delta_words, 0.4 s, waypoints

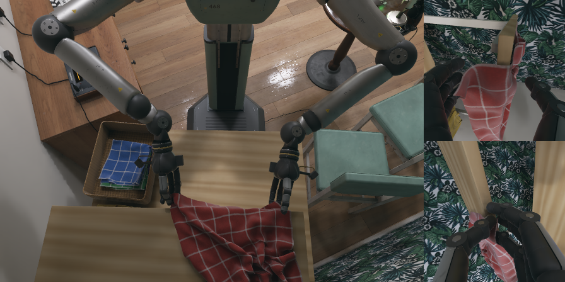R -152 888 173, 10 49 -86, 14 85 50, 0, tips 0 -6 146, 23 -1 144, 0 11 149, -23 -5 145. L 187 905 148, -20 22 -96, -5 -98 -21, 93, tips 0 56 145, 23 -51 146, 0 -54 146, -23 -52 147. Base. Camera 2008, -2 93 38, 100 3 0

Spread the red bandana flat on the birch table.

R right 0t500513494i500500501m500487496r500500500 L left 7 up 2 away 18 tipaway 0 close 28t500489500i500518500m500519500r500519500 B500500500
